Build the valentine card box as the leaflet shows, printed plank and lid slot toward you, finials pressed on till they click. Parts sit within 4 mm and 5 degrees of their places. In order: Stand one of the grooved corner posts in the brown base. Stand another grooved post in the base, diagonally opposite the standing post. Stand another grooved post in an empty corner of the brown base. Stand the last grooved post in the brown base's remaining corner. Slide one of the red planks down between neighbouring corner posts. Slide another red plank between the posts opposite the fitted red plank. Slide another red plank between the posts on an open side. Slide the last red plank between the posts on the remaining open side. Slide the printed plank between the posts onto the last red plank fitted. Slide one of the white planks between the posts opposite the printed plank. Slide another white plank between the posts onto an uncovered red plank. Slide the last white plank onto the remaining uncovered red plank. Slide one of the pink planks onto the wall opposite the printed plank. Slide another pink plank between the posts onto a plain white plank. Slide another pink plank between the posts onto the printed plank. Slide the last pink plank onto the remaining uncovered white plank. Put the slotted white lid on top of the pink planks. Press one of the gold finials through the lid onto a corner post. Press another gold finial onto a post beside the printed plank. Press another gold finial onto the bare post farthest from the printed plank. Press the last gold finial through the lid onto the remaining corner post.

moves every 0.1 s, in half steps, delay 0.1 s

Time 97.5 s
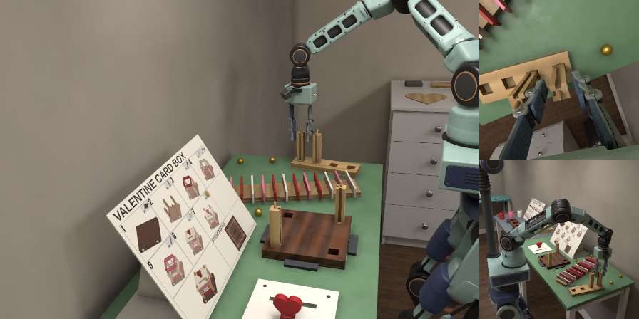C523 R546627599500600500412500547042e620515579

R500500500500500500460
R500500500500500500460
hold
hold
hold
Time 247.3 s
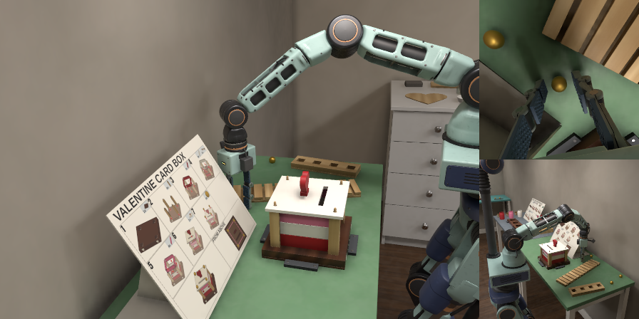C523 R492650521500600500574500567044e566538537

R500500500500500500460
R500500500500500500460
R500500500500500500463
hold
hold
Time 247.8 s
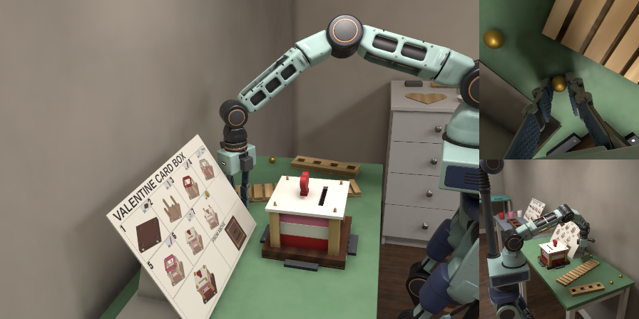C523 R492650521500600500574500567023e566538537

hold
hold
R500484500
R504462498
R513436493
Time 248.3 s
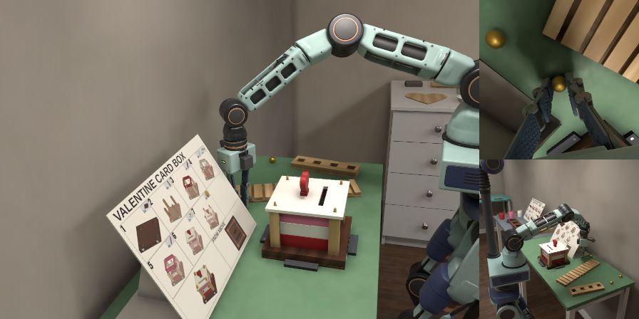C523 R492646521500600500574500567022e567535537

R525418489500500500500e532438509
R535412483
R544414479
R551418474
R557422472498500499500
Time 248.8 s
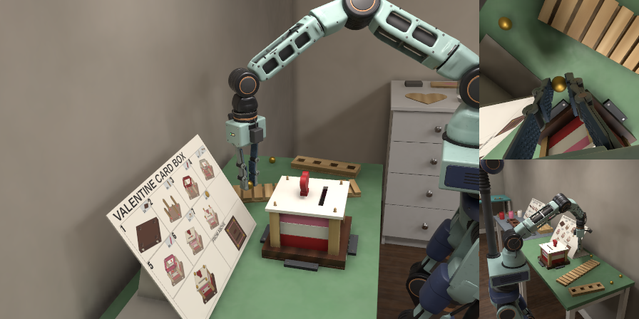C523 R502624516499600500574501567022e578515537

R561428470
R564432467
R568440465e556444490
R568450465e555450492
R554478473
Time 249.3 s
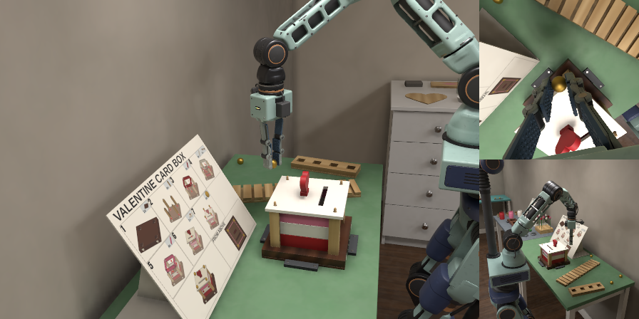C523 R519607507498600500574501567022e594498534

R538506482
R518520489
R505518496
R500510500
hold
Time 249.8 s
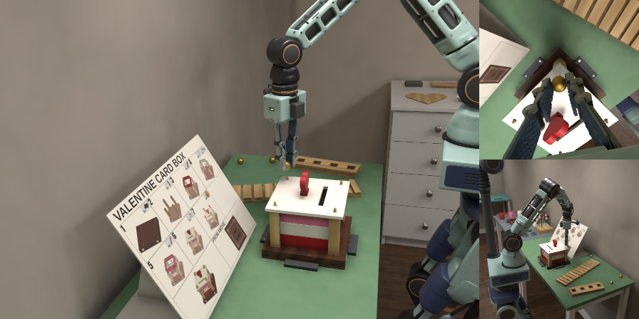C523 R524609505499600500574501567022e596497533

hold
hold
R505510496
R506518494
R503518495
R501514498
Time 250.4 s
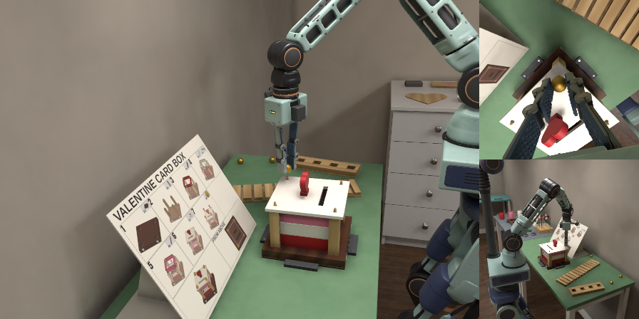C523 R525612504499600500574501567022e595497533

R500514500
R500512500
R500508500
hold
hold
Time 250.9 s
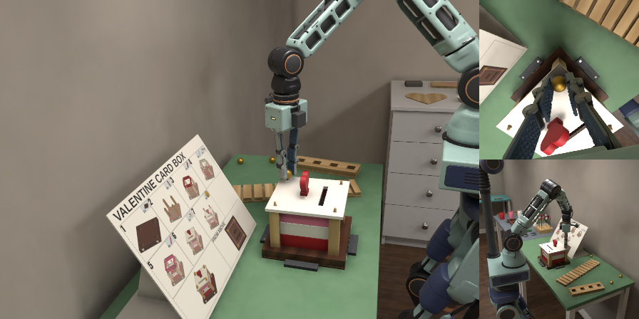C523 R525615504499600500574501567022e594498533

hold
R500508500
R500518500
R500524500
R502526501
R500526500
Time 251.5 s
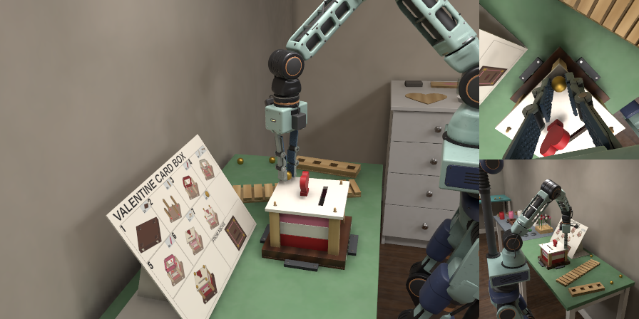C523 R525616504499600500574501567022e593499533

hold
hold
hold
R502514501
R502506501
R502500501
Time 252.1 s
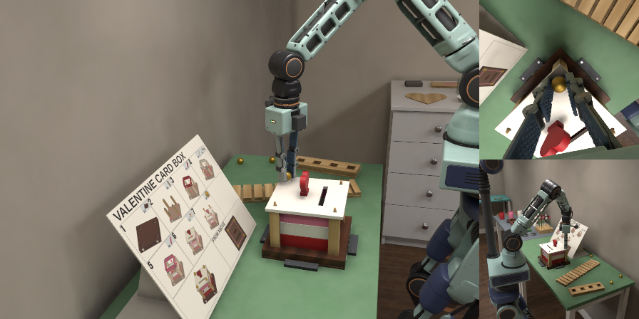C523 R525616504499600500574501567022e593499533

R502494501
R502492501
hold
hold
hold
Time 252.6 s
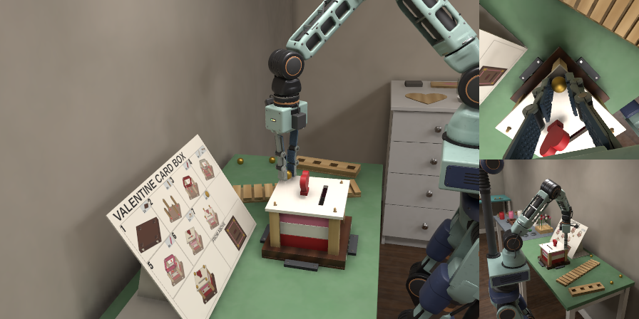C523 R525616504499600500574501567022e593498533

R500502500
R500506500500500500514
hold
hold
hold
hold
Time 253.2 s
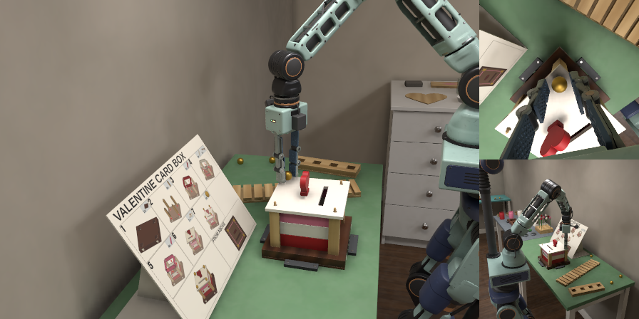C523 R525616504499600500574501567036e593498533

hold
R500482500
R501458503
R499436522e531480511
R498430545
R495452578
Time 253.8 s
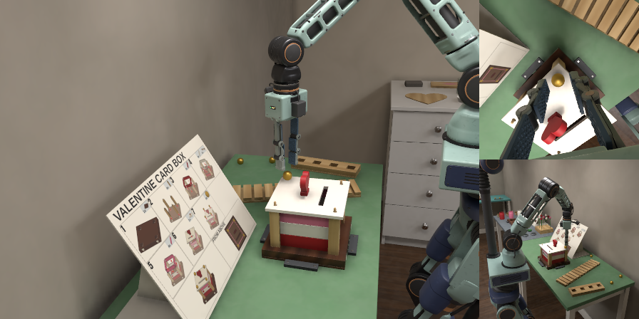C523 R525604509499600500574501567036e599494535

R496482597500500500503
R493504609
R494514607
R494522607501500498500e500524548
R494526604e496528551
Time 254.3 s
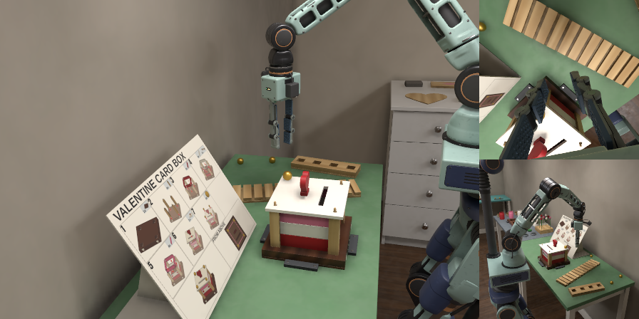C523 R524604537499600500574501567039e603497545

R495530605
R496530604500500500503
R495534603
R495538603
R495540603
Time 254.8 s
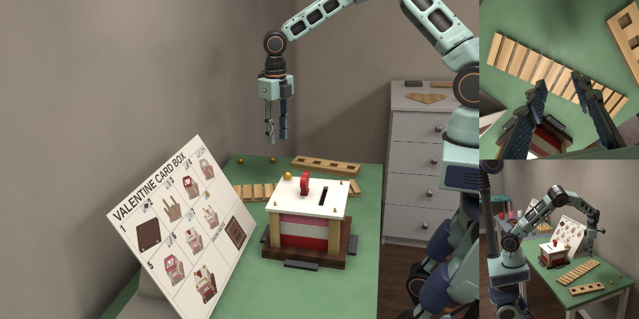C523 R522613565500600499574501567042e601506558

R496540601
R495544598e491550545
R495548598e491556545
R494550596e488558541
R496554592503500499500e486562536
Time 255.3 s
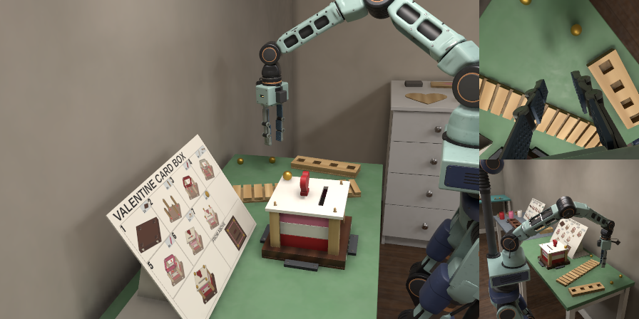C523 R521625592500600499574501567042e598520570

R495558582e485564531
R496560571e488562525
R497548546
R499534522
R497516505
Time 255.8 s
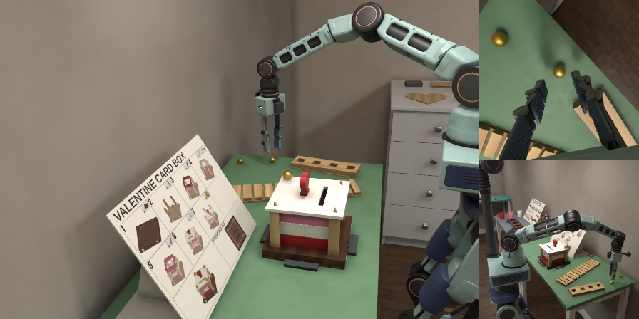C523 R520639608501600499574500567042e594535576

R499504502
hold
hold
hold
hold
R500514500
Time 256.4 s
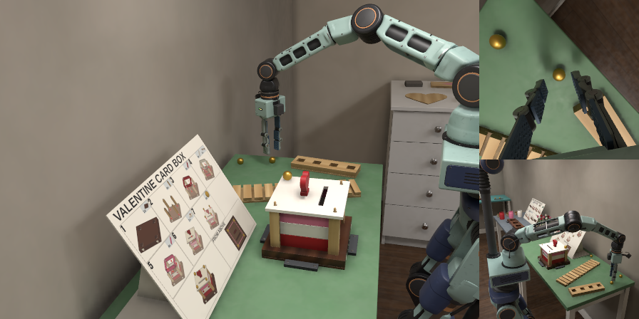C523 R520640608500600500574500567042e594535576

R499528502
R499540502
R500544500
R498536499
R498522499
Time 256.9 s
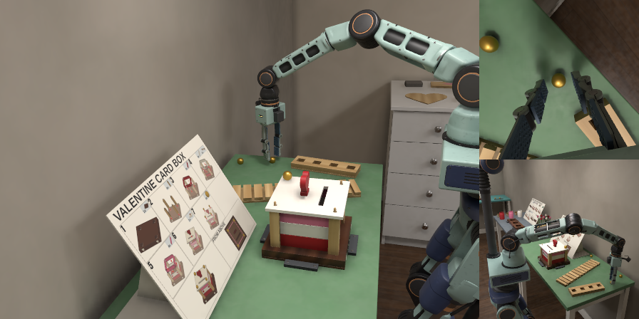C523 R520648608500600500574500567042e592541577

R500508500
hold
hold
R500500500502500501460
R500500500502500501460
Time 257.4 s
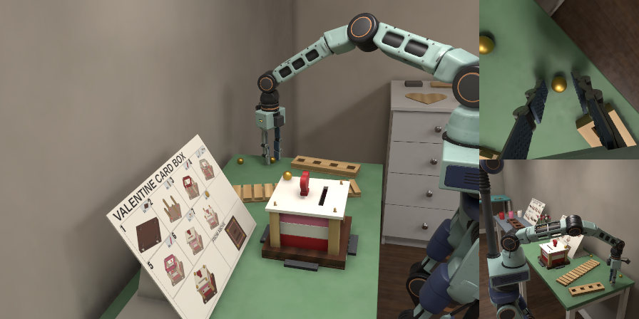C523 R520650608500600500574500567040e592541577

R500500500500500500460
hold
hold
hold
hold
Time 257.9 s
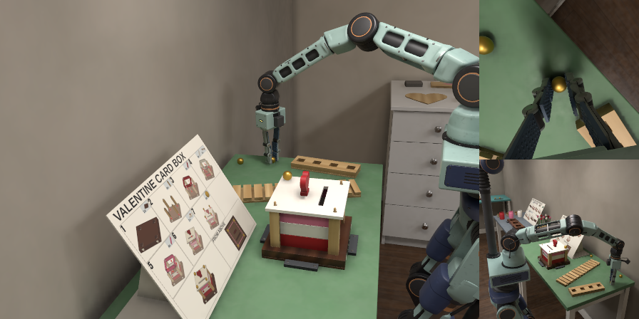C523 R520650608500600500574500567023e592541577

hold
R501482494
R505464482
R514446460
R522438437e529426485
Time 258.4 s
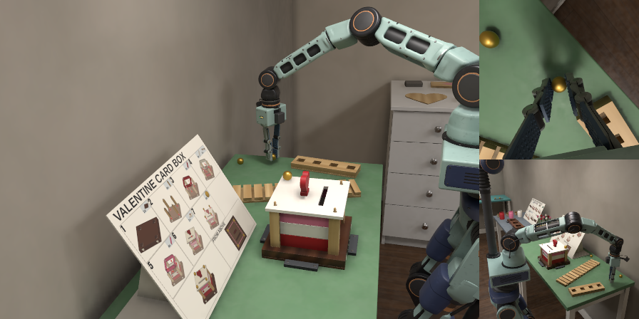C523 R521644604499600501574500567022e594533575

R525436423
R528442417
R529448413
R530450411
R530452411
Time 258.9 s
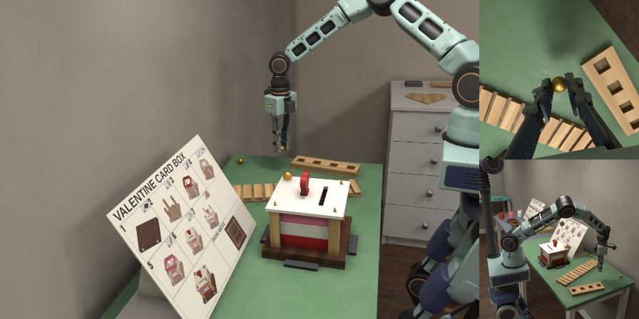C523 R529628582499600501574500567022e602512566

R529454408497500501500
R529454408
R531456409
R529460408e525458459
R530460407
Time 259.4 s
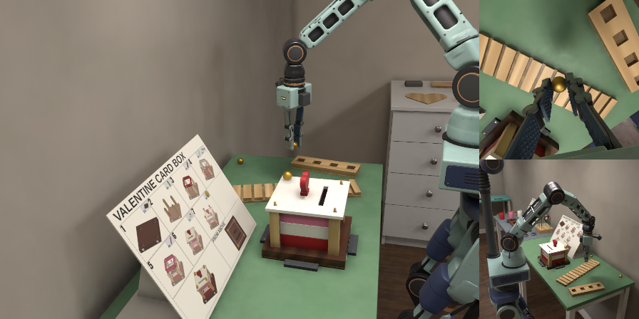C523 R537616557498600501574501567022e610496553

R530462407
R530464407
R531466405
R531466405
R531470405
